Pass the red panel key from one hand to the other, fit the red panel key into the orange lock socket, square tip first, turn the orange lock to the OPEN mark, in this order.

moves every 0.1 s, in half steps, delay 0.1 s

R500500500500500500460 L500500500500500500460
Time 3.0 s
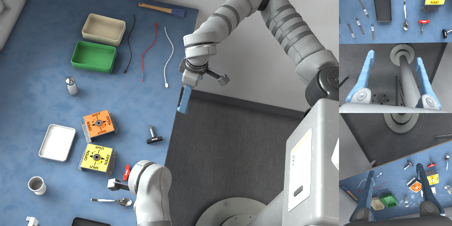C563 R535783417500600500463500407124e589732480 L505785323500600500537500593124e522727242

R500500500500524500460 L491508520501498504460
R500500500500560500460 L477522549503496511460
R500500500500592500500 L464536578504494518460
R500500500500610500500 L455546598505492523476
R500500500500614500460 L451554605506490527500
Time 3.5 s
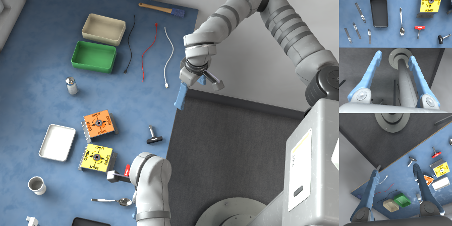C563 R536783417500600500433500426092e589733480 L501789331493600501534501594084e520729247

R500500500500616500460 L449560609508490528500e478554587
R500500500500616500460 L450566608509490530500
R500500500500616500500 L452572603509490530500
R500500500500616500500e494530497 L455578598509490530500
R500502500500616500500 L458586592512490530500
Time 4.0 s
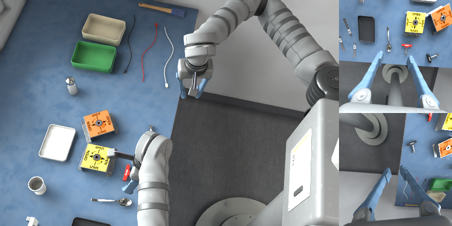C563 R535783417500600500400500503028e588737479 L490802354474596504527503596074e515739266

R500502500500616500500 L461594581511492529500
R500500500500616500500 L469600566511492529500
R500500500500616500500e497512497 L477596549511494526500
R500500500500616500500e499504499 L485590531511494523500
R500500500500618500500e500502500 L493566515508496517500
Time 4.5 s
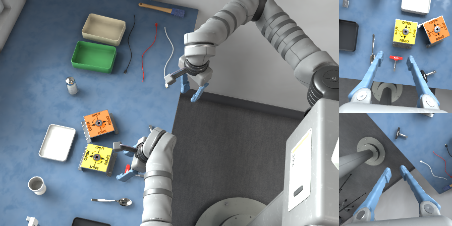C563 R535783417500600500437500577028e587743478 L483822368456590508520501598074e517754280

R500500500500616500500e500498500 L498538507
R500500500500592500500e500498500 L500514503
R500500500500556500500
hold
hold
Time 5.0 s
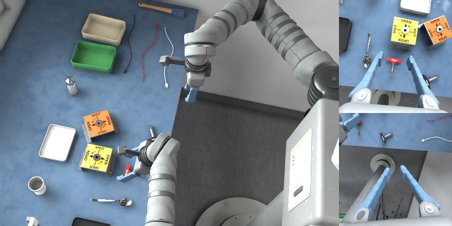C563 R535783417500600500498500600028e587743478 L482829370451587509518500598074e518761281

hold
hold
L500524500
L500546500
L500558500
L500552500
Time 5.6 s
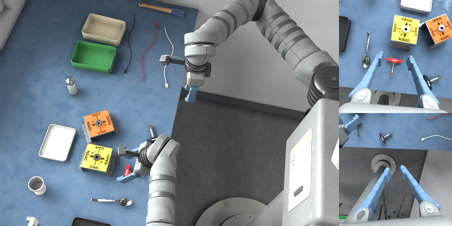C563 R535783417500600500499500600028e587743478 L482832370451587509519500598074e519763281

L500542500
L500532500500500500460
L500520500500500500460
L500512500500500500460
hold
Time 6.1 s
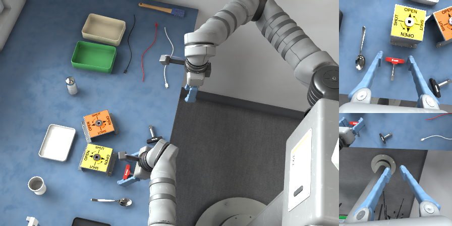C563 R535783417500600500499500600028e587743478 L482840370451587509518500598074e521768282

L500502500500500500460
L500502500500500500490
L500502500500500500490
L500502500500500500490
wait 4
R487504498487500504500 L501478501500502500500
R475510497472500508500 L503454506503508500500
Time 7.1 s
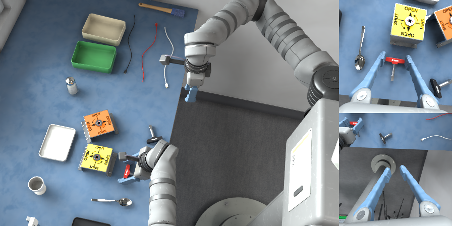C563 R535783417500600499499501600028e587743478 L482841370451587509519500598059e521768282

R466514496460500510500 L505432514504520502500
R463514496457500513500 L511424523507534502500
R462512498456500514500 L515422530510542505500
R462512498456500514500 L519424534511546506500
R462510498454500513500 L523426542511546509500e492470466
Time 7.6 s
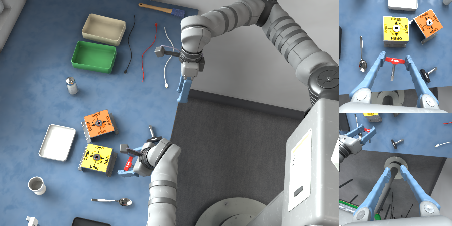C563 R528785416492595471498529596028e595751481 L484827374452585523538496593059e519763277

R460510496454502513500 L526430547512548510500e494472473
R462510498456502514500 L528434550512546513500
R462512498456502514500 L530436552512546513500
R462512498456500514500 L533438555514546515500
R460510499456500514500 L531440556514544517500
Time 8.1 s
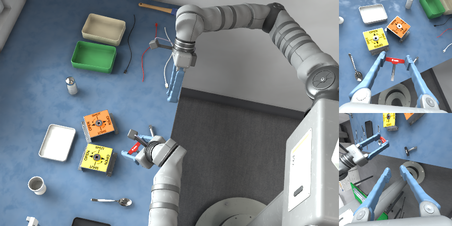C563 R520788416484580442494558581028e604760482 L490812384457578545567494574059e518757271

R460510499456500514500 L532444557514544517500
R460510499454502513500 L535446560515544519500
R462510498456502512500 L535446560516542520500
R462510498456502512500 L537448562516540523500
R463508499457502513500 L537450562516540523500
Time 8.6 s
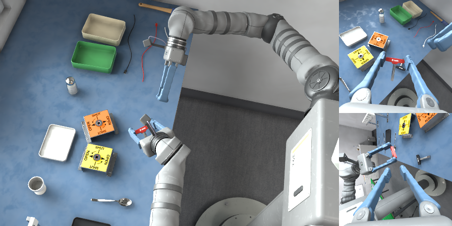C563 R512790415478555419487580558028e607770479 L497800397465567565587499549059e517756270

R465508500457502513500 L535454558516536523500
R476508501470502509500 L524468540512526516500
hold
R496502501494500503500
R497500500499500501500
